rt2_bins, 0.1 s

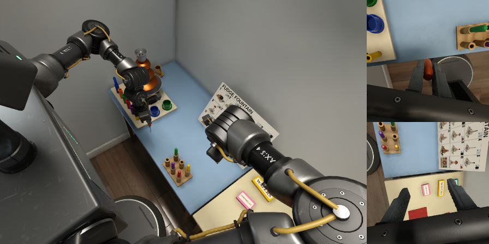R 505 -168 1226, 33 13 -94, 93 11 34, 68. L 438 222 1000, 16 -7 -98, -40 -92 0, 15. Base. Camera 182 -312 1867, 37 41 -83, 78 -63 4

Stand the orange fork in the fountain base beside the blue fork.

0 128 128 128 128 128 128 98 129 148 128 129 128 139 234 128 128 128
